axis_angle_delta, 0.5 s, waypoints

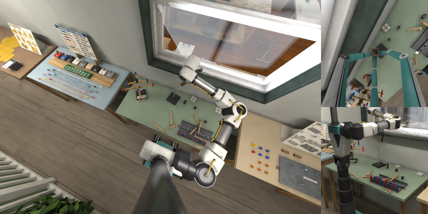R 631 38 428, 32 1 -95, -95 0 -32, 12, tips 0 -15 199, 18 10 199, -2 1 198. Base. Camera 38 17 1180, 35 15 -92, 39 -92 0

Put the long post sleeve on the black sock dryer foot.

position: 0.9 7.0 0.4; rotation: -0.45 -0.06 0.89 47.5; gripper: 0.0; thumb: 0.0 1.0 -0.3; index: -1.1 -0.9 -0.4; middle: 0.6 -0.5 -0.3
